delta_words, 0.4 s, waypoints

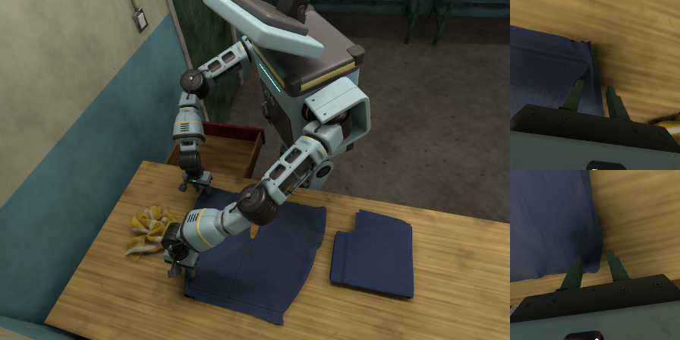R -331 1053 684, 0 100 0, -96 0 27, 42. L -358 1054 328, -7 97 -25, -96 -1 27, 42. Base. Camera 1893, -8 80 59, 100 10 0

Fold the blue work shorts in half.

R down 23 near 1 tipaway 0 L left 1 down 22 near 4 tipaway 0 B500500500
